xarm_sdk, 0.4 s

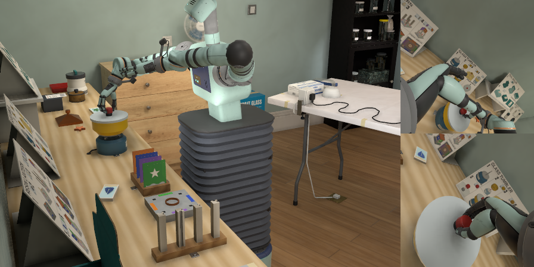R 497 -102 189, -1 0 -100, 94 35 -1, 25, tips 13 20 105, 17 58 105, 3 58 105. L 432 85 413, 28 -96 -5, -90 -28 33, 81, tips 13 10 103, 18 -89 104, 3 -89 105. Base. Camera 924 1858 783, -38 -86 -34, -91 41 -2
right.set_servo_cartesian([496.7, -101.6, 189.1, -179.5, -0.1, 110.6])
right.set_gripper_position(263)
right.move_thumb(13.1, 20.1, 104.5)
right.move_index(17.5, 57.5, 105.3)
right.move_middle(3.1, 57.8, 105.3)
left.set_servo_cartesian([432.0, 84.6, 413.1, 98.6, -70.5, 8.4])
left.set_gripper_position(850)
left.move_thumb(12.7, 10.3, 103.3)
left.move_index(17.8, -89.0, 104.3)
left.move_middle(3.4, -89.5, 105.3)
base.move(0.0, 0.0, 0.0)

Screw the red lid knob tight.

right.set_servo_cartesian([498.6, -101.9, 189.5, -180.0, -0.1, 68.2])
right.set_gripper_position(110)
right.move_thumb(13.4, 35.1, 100.6)
right.move_index(17.5, 47.5, 102.3)
right.move_middle(3.1, 52.6, 103.3)
left.set_servo_cartesian([431.9, 84.8, 413.2, 98.8, -70.5, 8.1])
base.move(0.0, -0.3, 0.0)
